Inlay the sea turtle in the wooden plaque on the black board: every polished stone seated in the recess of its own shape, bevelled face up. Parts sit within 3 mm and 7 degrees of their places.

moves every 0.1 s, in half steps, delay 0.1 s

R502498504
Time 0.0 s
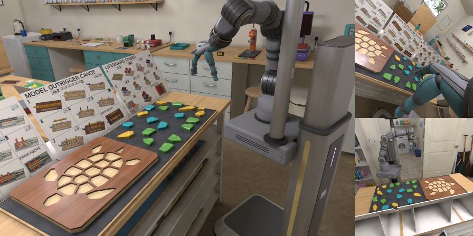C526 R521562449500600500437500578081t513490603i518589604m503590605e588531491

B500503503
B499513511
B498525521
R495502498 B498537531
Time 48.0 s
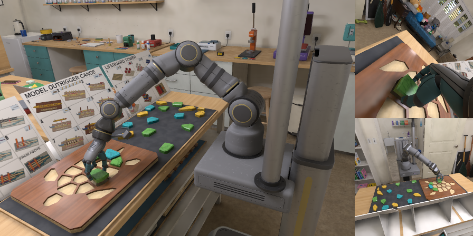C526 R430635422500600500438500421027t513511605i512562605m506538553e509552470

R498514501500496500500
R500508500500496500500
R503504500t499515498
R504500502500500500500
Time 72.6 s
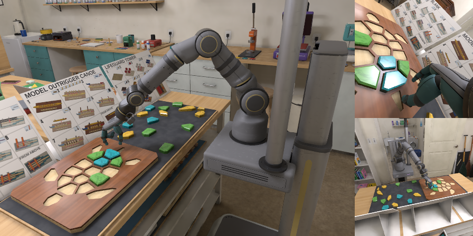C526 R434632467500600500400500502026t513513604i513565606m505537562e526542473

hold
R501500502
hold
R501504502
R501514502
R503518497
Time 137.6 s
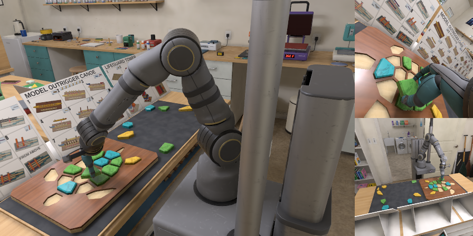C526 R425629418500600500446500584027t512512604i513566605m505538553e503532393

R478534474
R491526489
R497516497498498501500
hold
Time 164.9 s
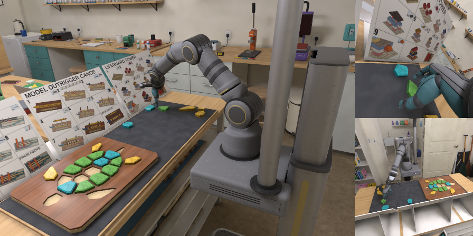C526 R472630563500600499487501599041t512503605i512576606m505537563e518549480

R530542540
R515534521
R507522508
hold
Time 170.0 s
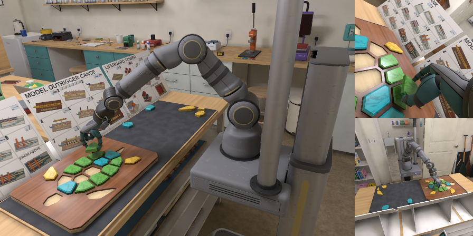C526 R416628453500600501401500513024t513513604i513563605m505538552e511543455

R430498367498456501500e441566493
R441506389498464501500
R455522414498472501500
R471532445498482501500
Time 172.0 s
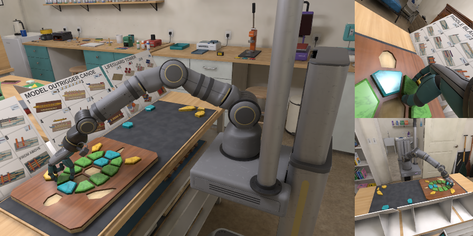C526 R401638423500600499402500479025t513513604i512563605m505538552e496562452

hold
hold
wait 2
Rt500507499i501493499
Rt500501500i500500501
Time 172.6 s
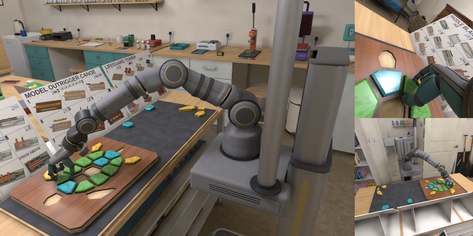C526 R401638423500600500402500479025t513513605i512563605m505538552e496562452

Rt500499500i500501500
Rt500499500i500502500
hold
hold
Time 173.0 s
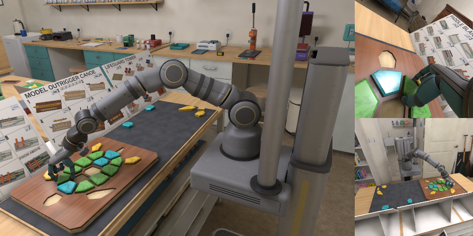C526 R401638423500600500402500479027t513511605i512564605m505538552e496562452

R500498500
R500496500
R500486500i500501500
R501468502
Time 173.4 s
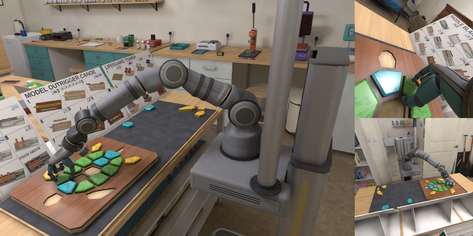C526 R401638423500600500402500479028t513511605i513565605m505538552e496562452

R501460502
R503470503t500501500m500499504
R501484502m500498506
Rm500498506
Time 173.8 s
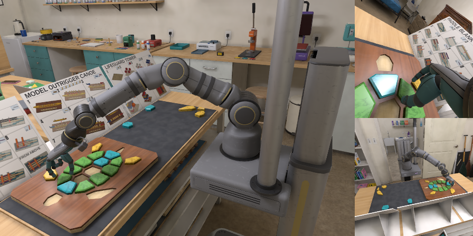C526 R401633423500600500402500479027t513511605i512566605m505537555e497560452

Rm500500505
Rm500501504
R501496504500502500500t500498500i500503500
R507482520500510500500t500492500i500509500
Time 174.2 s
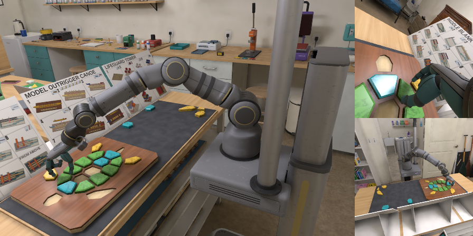C526 R401633423500600500402500479027t513512605i512566605m505537561e497560452

R514466541500524500500m500500501
R525468568500542500500
R534478595500558500500
R542490622500574500500
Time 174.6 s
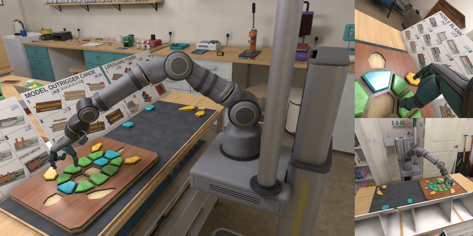C526 R403629430500600500400500493038t513504605i512574605m505537562e500555452

R550496644500584500500
R552496656500592500500
R555496659502594499500
R555496661503596500500
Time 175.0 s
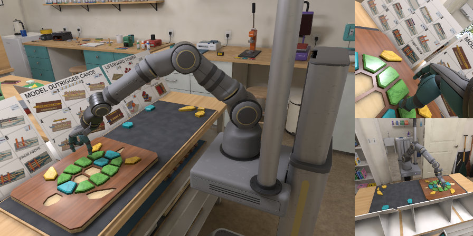C526 R411628452500600499408500538039t513504605i512574605m505537562e506547448

R556498660503596500500e503498497
R556498660503596500500
R556500660502596499500
R555500659502596499500
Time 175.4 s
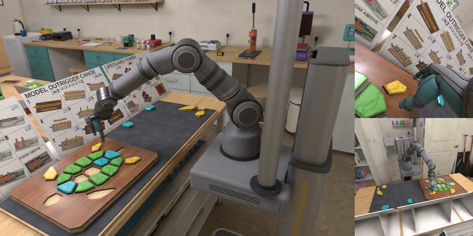C526 R420628477499600500440500580039t513504605i512574605m505537562e508546447

R555500659502596499500
R555500659502596499500
R555502656502594499500
R553512647500590500500
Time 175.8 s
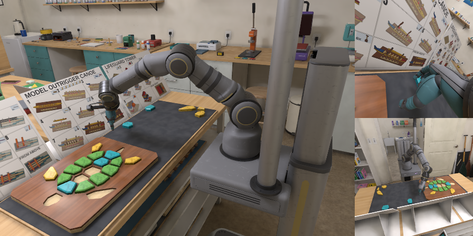C526 R429628503500600500490500599039t513504605i512574605m505537562e504551451

R548524633500580500500
R539538606500564500500
R528546579502546499500
R518544548502528499500
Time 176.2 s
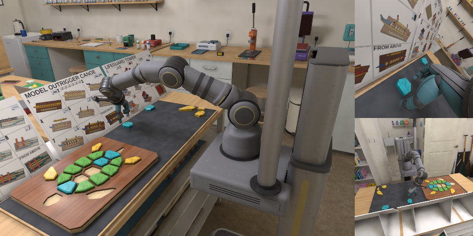C526 R436632523500600500532500595039t513504605i512574605m505537562e497562461

R510536523
R505522509501506502500
hold
hold
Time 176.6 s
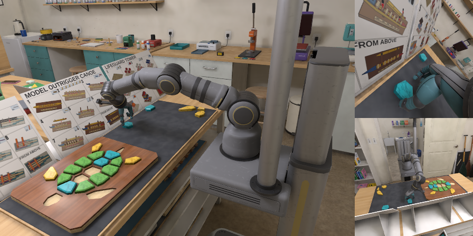C526 R438638528500600500541500591039t513504605i512574605m505537562e495570465

hold
hold
R501516502t500505500i500495500
R501530502
R501530502i500495500
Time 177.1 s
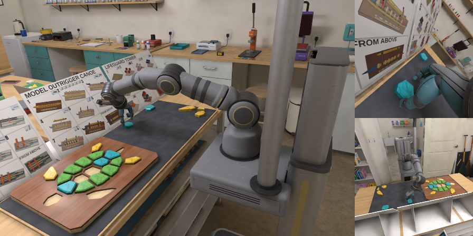C526 R438639528500600501541500591036t513506605i512572605m505537562e495570465

Rt500504500i500495500
Ri500495500
Rt500504500i500495500
R500498500t500504500i500495500
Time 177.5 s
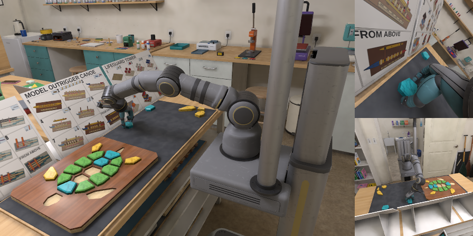C526 R438642528500600501541500591028t513510605i513566605m505537562e495572465

Rt500504500i500495500
Rt500504500i500499500
Rt500503500i500497500
Rt500508499i501491498m500500498
Rt501513498i502486497m500500497
Ri502486497
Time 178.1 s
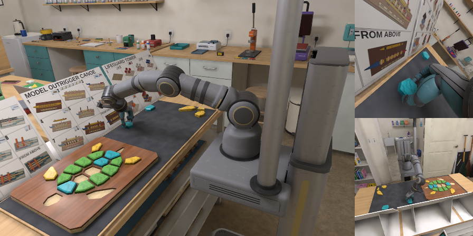C526 R437642528500600500541500591024t513513605i512563605m505537562e494572465

Rt501515497i502486497m500500497
hold
Rm500500497
R501488502499498498500
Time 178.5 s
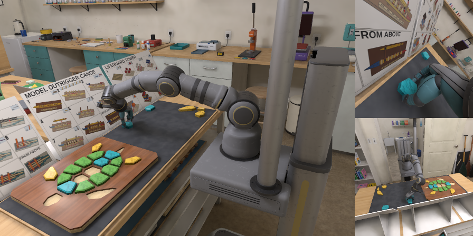C526 R437642528500600500541500591022t513514604i513562605m505537558e495572465

R500470500
R499452493500492500500m500500498
R496440480500482500500
R493438461500468500500
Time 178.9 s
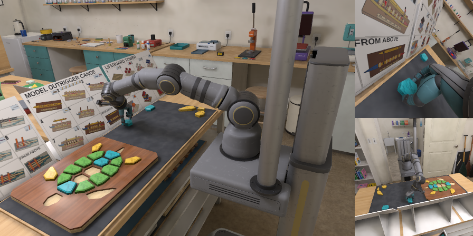C526 R437638527500600500539500592022t513514604i513562605m505537555e495570465

R487444442500452500500m500501498
R483458422500434500500
R480474404500420500500
R479486394500412500500
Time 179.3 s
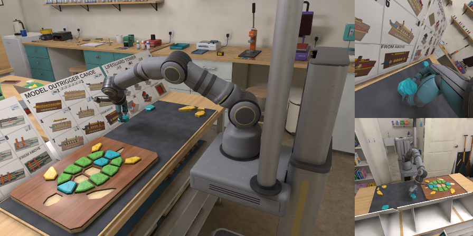C526 R435629518500600501512499599023t513514604i513562605m505538553e500558459

R477494388499408498500
R476498386499406498500
R476498386497406500500
R476498386498404501500
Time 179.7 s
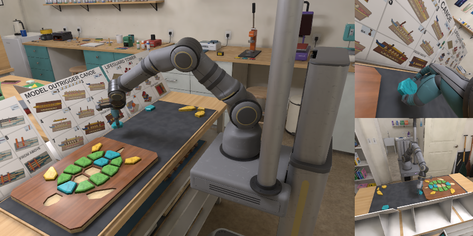C526 R431628500501600501461500592023t513514604i513562605m505538553e508546452

R476498389498404501500t502514498i501486497
R476498389498404501500
R476500389499406498500
R476500389499406498500
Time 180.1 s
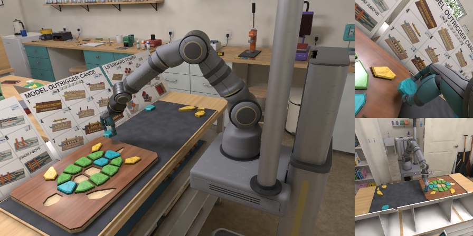C526 R427629481500600500420500559023t513514605i513562605m505538553e514541452

R476500389498406501500
R474498390498406501500
R474496390498406501500
R474496390497406500500e483550597
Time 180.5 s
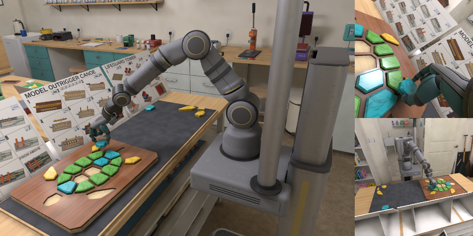C526 R423629463501600501401501511023t514514605i513562605m505538553e516540460

R471494390496404501500
R473492392496404501500
R471490393496406501500
R475494397496410501500
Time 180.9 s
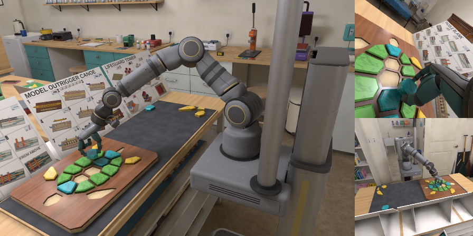C526 R419629444501600502409501458023t514514605i513562605m505538553e512549473

R477496403496414501500
R482506418496428501500
R485522436497444500500
R490532458497462500500
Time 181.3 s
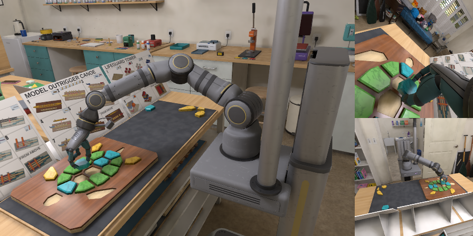C526 R415629428500600500437500422023t514514605i513562605m505538553e503564477

R496534477
R499524490
hold
R500506500
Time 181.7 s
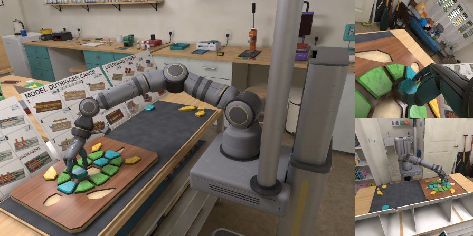C526 R414634424500600499447500415023t514514605i513562605m505538553e498572474

R501502502501500502500
R501500502
hold
R501496502500500500500
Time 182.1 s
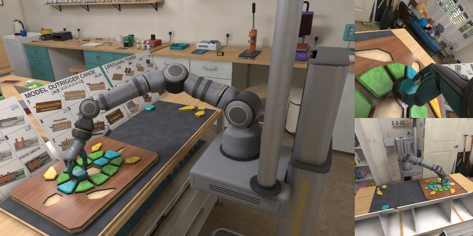C526 R414635424500600500447500415023t514514605i513562605m505538553e498572474

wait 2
R503508503494498502500
R502518506490496506500
R502520506
R500514506
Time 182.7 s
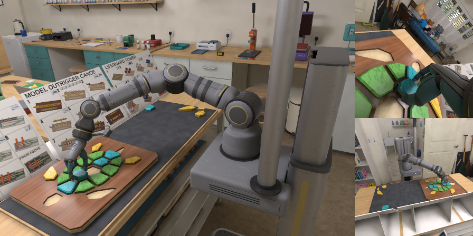C526 R414636425498600497448496414023t514514605i513562605m505538553e498574476

R503508500497496503500
hold
R503500503500500500500
R501500504500504500500
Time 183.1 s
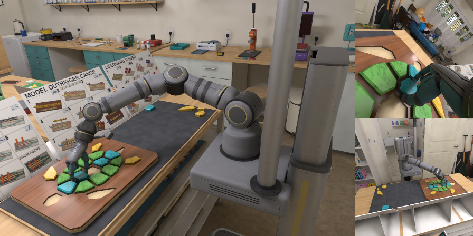C526 R414638425497600495450494414023t514514605i513562605m505538553e498575477

hold
R500500503500500500500
hold
hold
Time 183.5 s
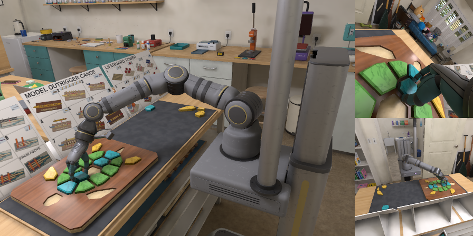C526 R414638425497600495449494414023t514514605i513562605m505538553e499574477

Rt499514497
R501498502
hold
hold
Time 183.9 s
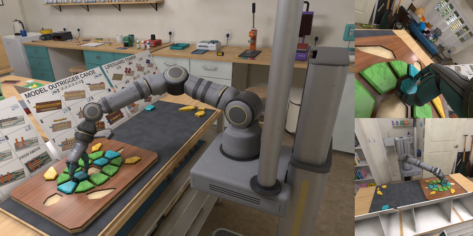C526 R414638425497600495449494414023t513514604i513562605m505538553e498575477

Rt500507499i500493499
Rt501500500i500499500
Rt500499500i500501500
Rt500499500i500501500
hold
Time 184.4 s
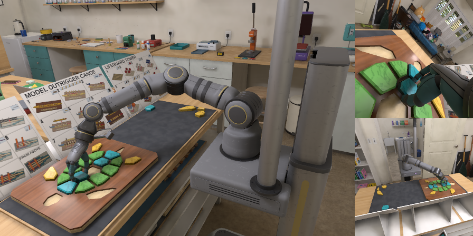C526 R414638425497600495449494414025t513513604i513563605m505538553e498575477

R500496500
R500486500
R500466500
R501460502i500501500m500500501
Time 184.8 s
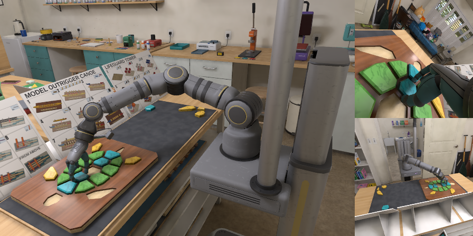C526 R414637425497600495449494414026t513513604i513564605m505538553e498574477

Rt500501500m500499505
Rm500500505
Rm500500505
Rm500500505
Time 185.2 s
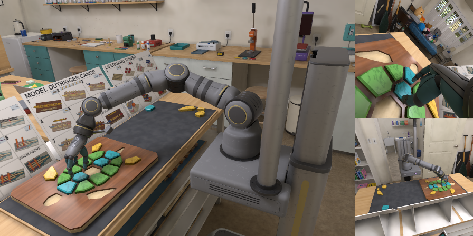C526 R414633425497600495449494414025t513513604i513565605m505537558e499572477

hold
R501496504500502500500t499498500i500503500
R506482519502506499500t499492500i500508500
R511468541503514497500t500490500i500510500
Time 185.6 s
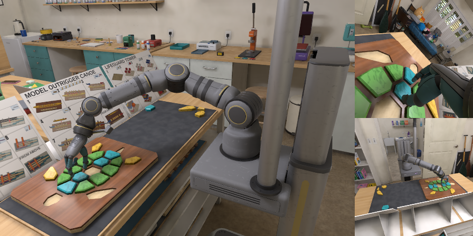C526 R414632425497600495449494414027t513512604i513566605m505537562e500572477

R523470573505522496500t500492500
R532480602505532496500i500504500
R540492629505540496500
R544496649505548496500e578452557
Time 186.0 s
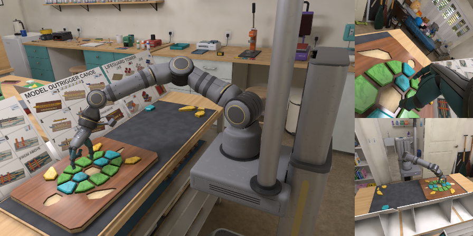C526 R417628434498600498440497420040t513504605i513575606m505537562e505566481

R549498661502552496500
R550500665502552496500
R552500667500552497500
R550500668502554499500
